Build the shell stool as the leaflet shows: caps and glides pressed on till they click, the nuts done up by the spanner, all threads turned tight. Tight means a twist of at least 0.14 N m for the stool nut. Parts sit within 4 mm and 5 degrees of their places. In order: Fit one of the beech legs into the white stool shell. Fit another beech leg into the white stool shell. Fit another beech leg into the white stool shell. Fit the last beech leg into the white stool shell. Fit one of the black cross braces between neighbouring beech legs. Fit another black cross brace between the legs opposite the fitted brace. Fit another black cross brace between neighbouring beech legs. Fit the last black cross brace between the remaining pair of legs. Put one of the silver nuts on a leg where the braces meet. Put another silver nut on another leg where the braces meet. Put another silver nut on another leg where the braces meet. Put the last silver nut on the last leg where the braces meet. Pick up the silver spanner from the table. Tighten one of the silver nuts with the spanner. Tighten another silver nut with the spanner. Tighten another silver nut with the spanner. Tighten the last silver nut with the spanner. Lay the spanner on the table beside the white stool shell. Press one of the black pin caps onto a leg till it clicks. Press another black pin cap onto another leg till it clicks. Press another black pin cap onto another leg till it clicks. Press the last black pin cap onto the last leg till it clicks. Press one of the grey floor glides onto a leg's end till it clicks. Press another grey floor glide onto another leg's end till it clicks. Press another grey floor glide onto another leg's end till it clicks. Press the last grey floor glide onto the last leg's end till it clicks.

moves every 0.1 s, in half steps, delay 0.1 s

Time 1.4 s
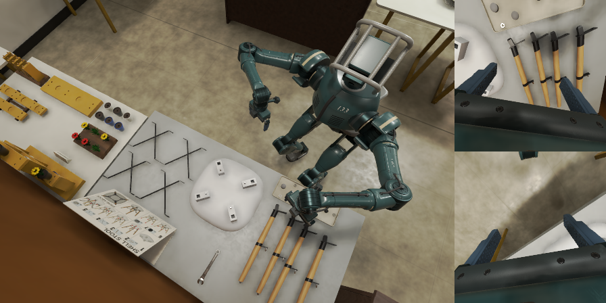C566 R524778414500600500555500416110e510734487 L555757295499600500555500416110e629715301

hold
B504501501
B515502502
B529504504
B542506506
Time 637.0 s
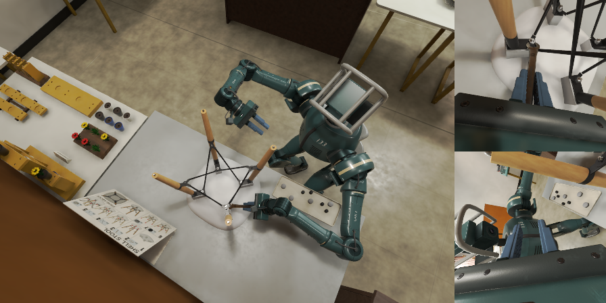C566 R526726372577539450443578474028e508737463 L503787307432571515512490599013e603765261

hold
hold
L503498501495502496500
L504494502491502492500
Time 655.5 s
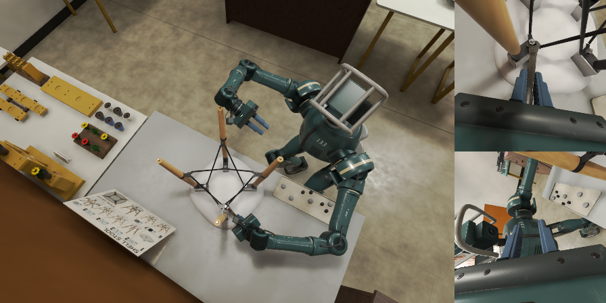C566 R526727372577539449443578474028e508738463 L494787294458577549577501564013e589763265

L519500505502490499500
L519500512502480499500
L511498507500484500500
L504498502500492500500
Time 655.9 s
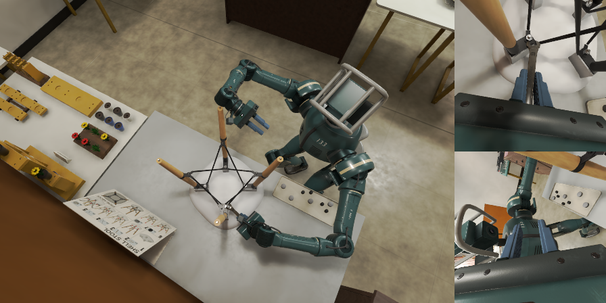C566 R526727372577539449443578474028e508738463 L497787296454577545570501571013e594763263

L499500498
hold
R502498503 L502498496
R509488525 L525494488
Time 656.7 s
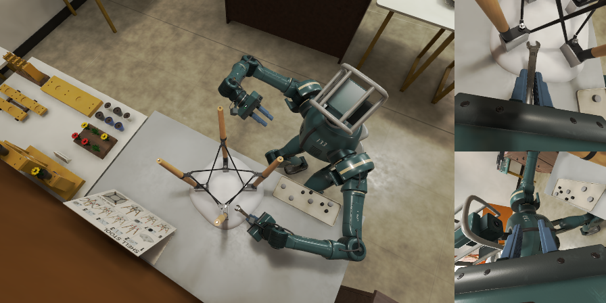C566 R532721381575542450440575473028e511736469 L512780294455577546571499570013e607762260

R522470439494486545500e504434426 L590430545510512497500e554478494
R523468420494482554500e514418404 L591430549511514496500e551478496
R526464421493482557500 L594430552511514496500
R526466432495486551500 L594432552511514496500
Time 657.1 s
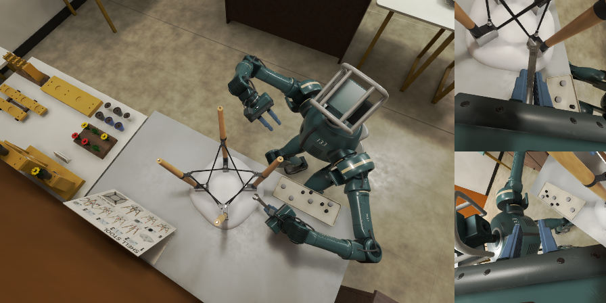C566 R536713366560567456420546461028e514720451 L532766304462574556577492563013e619758259

R523476443496490541500 L590430552512514497500
R523504457497494523500 L573422562514512501500
R524530470 L552416574519510505500
R515526487 L526412586521510509500
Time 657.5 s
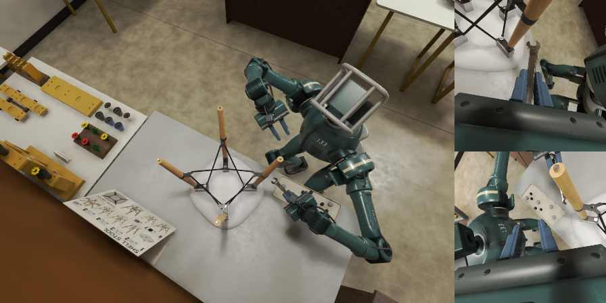C566 R542713356548577458415529455028e518713441 L549749318466567566582487555013e624755259

R505508497 L512414593524508509500
R500500500500500500500 L507418593524506509500e464476502
L504428588522508510500e465474504
L505444573519506510500e465480507
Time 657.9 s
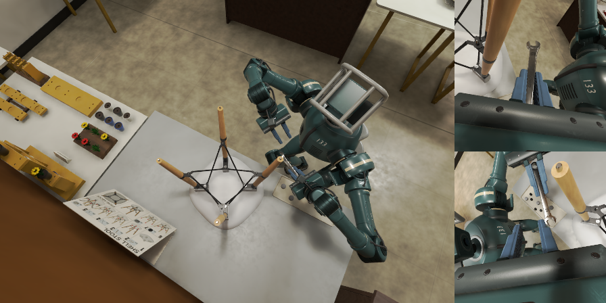C566 R543714355548577458415529456028e518714441 L551732338467553578587484548013e615750259

L505458553515504505500e474490503
L504476528509502504500
hold
L500500500
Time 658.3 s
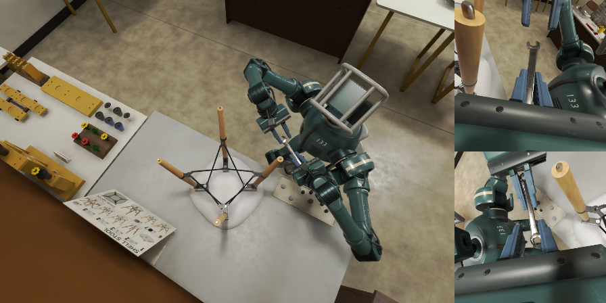C566 R543714355549577458415529456028e518714441 L552726345467546582588484545013e612749260

hold
hold
hold
L499500498
hold
L499500498
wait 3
R503510498502500499500
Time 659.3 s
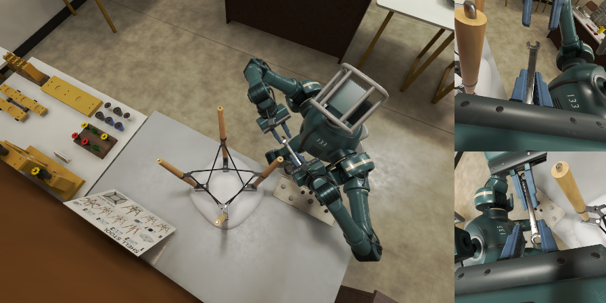C566 R543714355549577458415529456028e518714441 L552726345467546582588484545013e612749260

R506520494501500497500
R510528490502502496500
R514532488502502496500
R517534486
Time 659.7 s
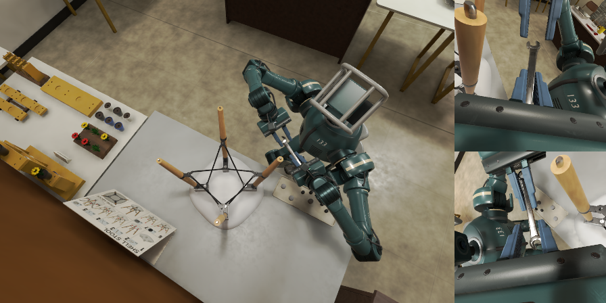C566 R545720353550576459416532457028e516716441 L552726345467546582588484545013e612749260

R517532486
R514524488
R509514492e503498501
R505506497
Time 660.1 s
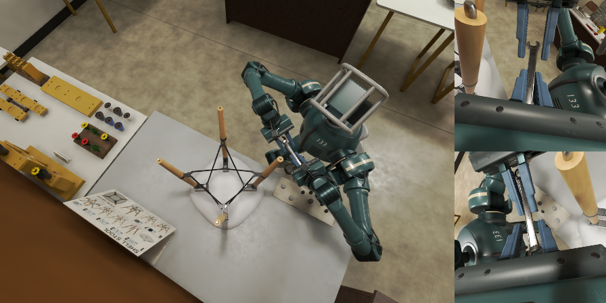C566 R548726351550576459416532457028e515717441 L552726345467546582588484545013e612749260

R502500499 L500498500
hold
R500500500500500500472
hold
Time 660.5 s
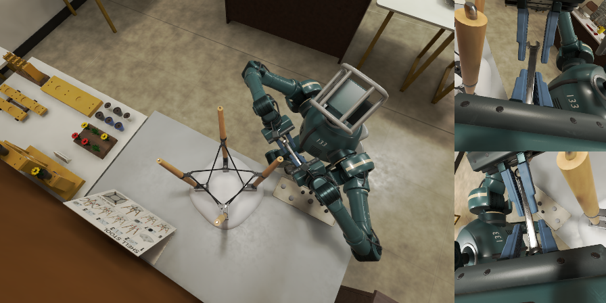C566 R548726351550576459416532457028e516717441 L552726345467546582588484545013e612749260

hold
hold
hold
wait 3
L500500500500500500516
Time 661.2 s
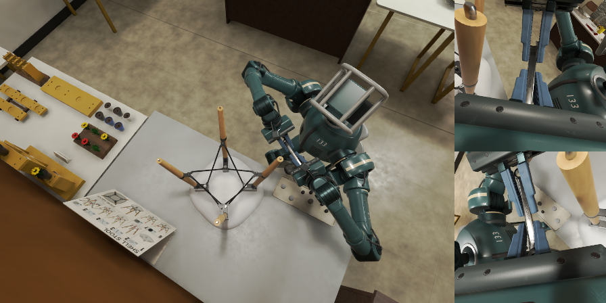C566 R548726351550576459416532457013e516717441 L552726345467546582588484545013e612749260

hold
L498500501
hold
hold
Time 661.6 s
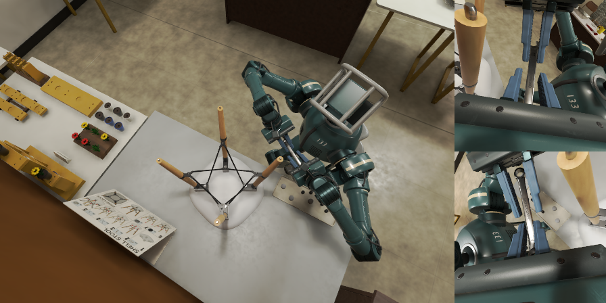C566 R548726351550576459416532457013e516717441 L551726345467546582588484545029e612749260

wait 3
R498528501491500505500 L508490482
R495556503481500511500 L516480463
R494578506472500516500 L519476457
R494586506469500518500 L518478462
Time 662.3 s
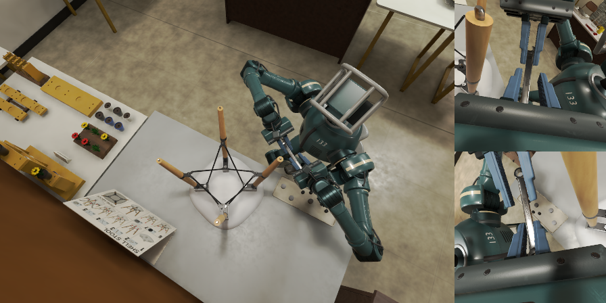C566 R547734351546574451414523454013e512723449 L554723340466546582588484545029e615749260

R496576505472500516500 L510486478
R499558503477500513500 L502496492
R501532502488500507500
hold
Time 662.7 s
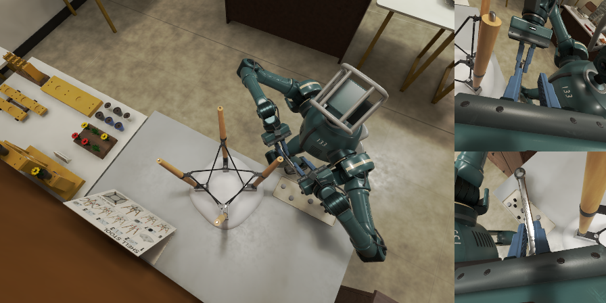C566 R547749352538568438413504451013e509730457 L555721336466546582588484545029e616749260

hold
hold
B498502501
B491508503
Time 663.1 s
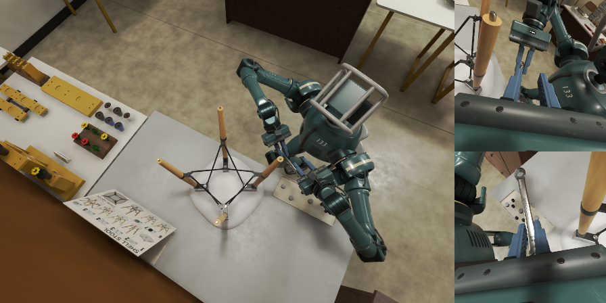C566 R547750352538568437413504451013e510730457 L556721336467546582588484545029e616749259

B482516505
B475523507
B470528509
B467530510
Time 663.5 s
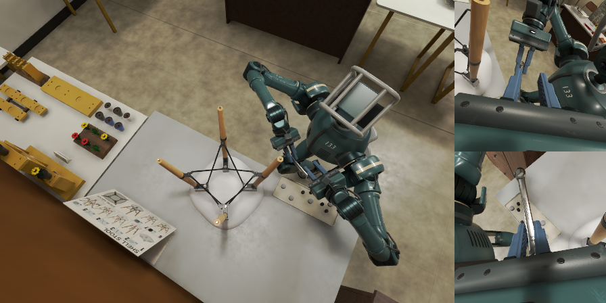C566 R561749346539568438414504450013e521730450 L569721330465546582587484547029e632749255

B468529510
B473525509
B480518507
B488511504
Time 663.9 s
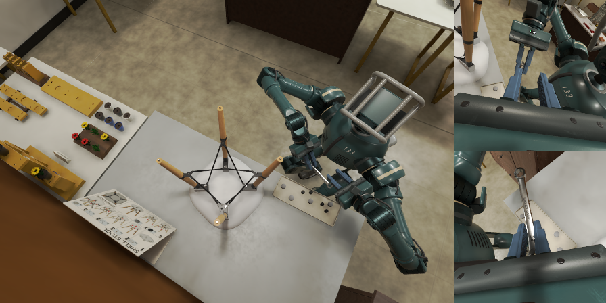C566 R578749338540568439415503447013e535730442 L587721322462546581586484549029e651749250

hold
hold
hold
hold
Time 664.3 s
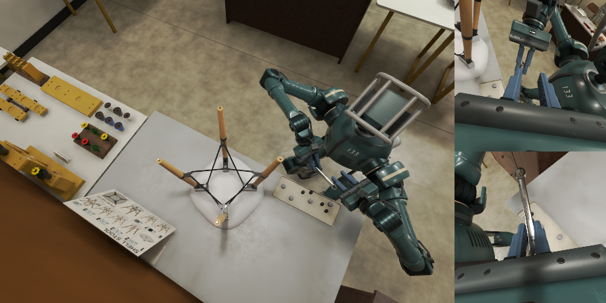C566 R579750338541568439415504447013e536730441 L588721322462546580586484549029e653749249

hold
hold
R481522490499506505500
R460548479498514513500
R442570467498522517500
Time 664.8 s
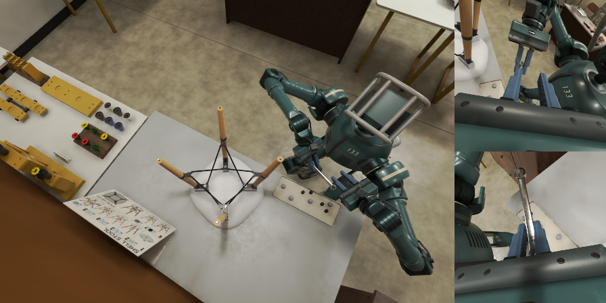C566 R576753336537569438413501450013e536731441 L588721322462546580586484549029e653749249

R432580458497530518500
R431588448494534517500
R434588441495536515500
R439588434496538509500
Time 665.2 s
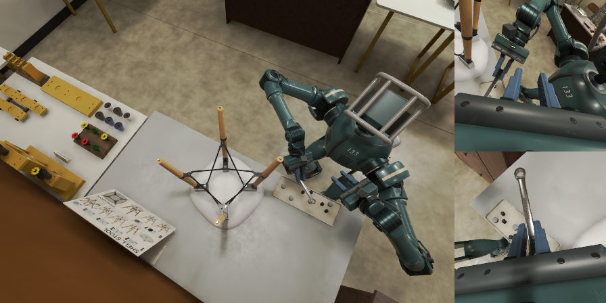C566 R562771327513571430405488470013e536729436 L588721322462546580586484549029e653749249

R442586427497544502500
R447584424500550496500
R453582423504556491500
R461578423508558486500
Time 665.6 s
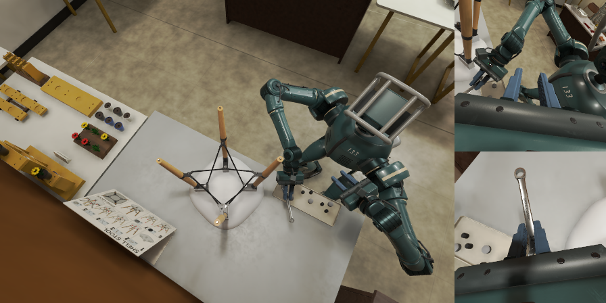C566 R550790311489571430401489504013e536731415 L588721322462546580586484549029e653749249

R468572428512560481500e523534388
R476568438514554480500e530534395
R483564450515544482500
R490562471510526490500
